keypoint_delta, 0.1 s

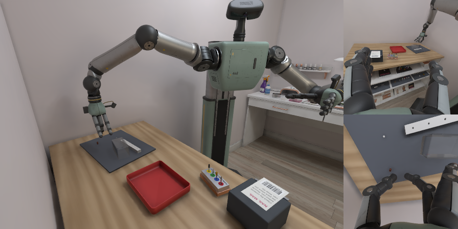R -368 355 781, 2 100 -4, 61 -5 -79, 16, tips 0 -18 145, 23 98 133, 0 16 147, -23 100 131. L 542 186 663, -97 7 -25, -25 -5 97, 126, tips 0 76 145, 23 -74 147, 0 -74 147, -23 -74 147. Base. Camera 453, 0 33 94, 100 1 0

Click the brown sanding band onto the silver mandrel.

R469519514499500512499502500t500500499i500504496m500500499r500503497 L500500500
